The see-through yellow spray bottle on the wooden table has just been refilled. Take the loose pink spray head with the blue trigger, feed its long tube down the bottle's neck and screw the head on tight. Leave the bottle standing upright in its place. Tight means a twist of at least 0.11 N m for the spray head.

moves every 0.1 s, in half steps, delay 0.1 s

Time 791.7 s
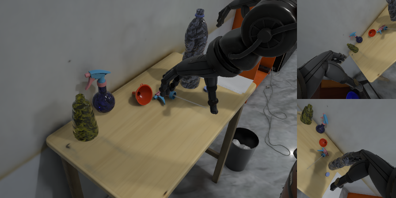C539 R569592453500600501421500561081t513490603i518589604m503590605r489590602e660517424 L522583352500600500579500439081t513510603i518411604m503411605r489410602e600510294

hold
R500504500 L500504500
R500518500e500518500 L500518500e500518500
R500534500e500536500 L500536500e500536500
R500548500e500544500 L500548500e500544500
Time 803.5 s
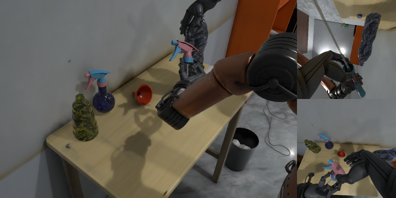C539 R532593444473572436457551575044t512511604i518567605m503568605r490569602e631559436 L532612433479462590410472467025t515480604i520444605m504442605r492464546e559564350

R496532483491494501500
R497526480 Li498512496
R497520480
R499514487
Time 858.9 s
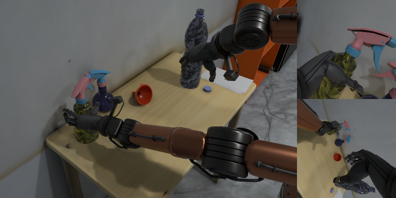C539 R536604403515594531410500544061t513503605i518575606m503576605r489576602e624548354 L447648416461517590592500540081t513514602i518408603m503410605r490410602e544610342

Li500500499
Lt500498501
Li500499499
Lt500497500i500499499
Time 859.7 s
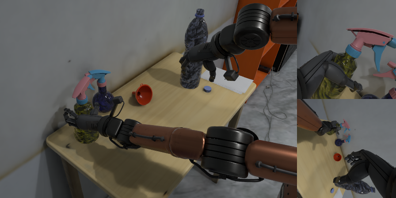C539 R536604403515594531410500544061t513503605i518575606m503576605r489576602e624548354 L448648414461518590592500540081t513509603i517412604m503410605r490410602e543608339

L516496463t500501501i501498499
L516496463t500503500i500499500
L517496462
L520494459
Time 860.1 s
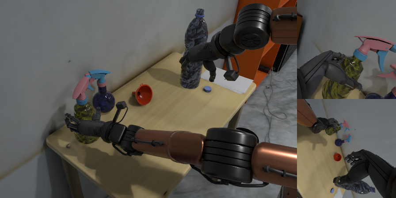C539 R536604403515594531410500544061t513503605i518575606m503576605r489576602e624548354 L451647406460518590592500540081t512510603i518410604m503410605r490410602e540600330

L523494451
L527492442
L527492442
L523494453
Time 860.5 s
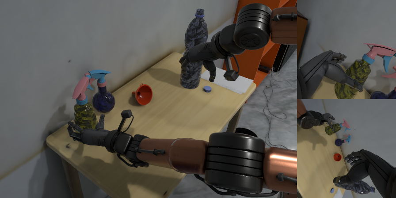C539 R536604403515594531410500544061t513503605i518575606m503576605r489576602e624548354 L457646395460518590591500540081t512511603i517411604m503410605r490410602e540593319

L514496471
L507498488
hold
hold
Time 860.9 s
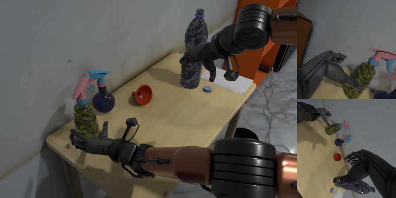C539 R536604403515594531410500544061t513503605i518575606m503576605r489576602e624548354 L459646389460518590592500540081t512511603i517411604m503410605r490410602e540590316

hold
hold
hold
hold
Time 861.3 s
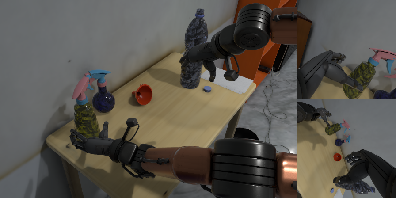C539 R536604403515594531410500544061t513503605i518575606m503576605r489576602e624548354 L459645389460518590592500540081t512511603i517411604m503410605r490410602e540591316

hold
hold
hold
hold
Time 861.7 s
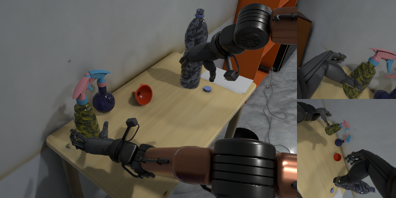C539 R536604403515594531410500544061t513503605i518575606m503576605r489576602e624548354 L459646389460518590592500540081t512511603i517411604m503410605r490410602e540591316

hold
hold
hold
hold
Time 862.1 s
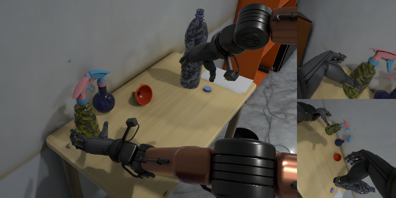C539 R536604403515594531410500544061t513503605i518575606m503576605r489576602e624548354 L459646389460518590592500540081t512511603i517411604m503410605r490410602e540591316

hold
hold
hold
hold
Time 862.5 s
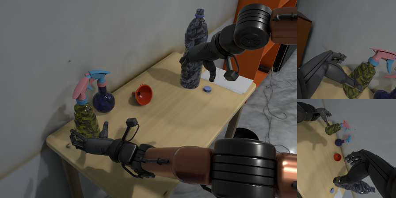C539 R536604403515594531410500544061t513503605i518575606m503576605r489576602e624548354 L459646389460518590592500540081t512511603i517411604m503410605r490410602e540591316

hold
hold
hold
hold
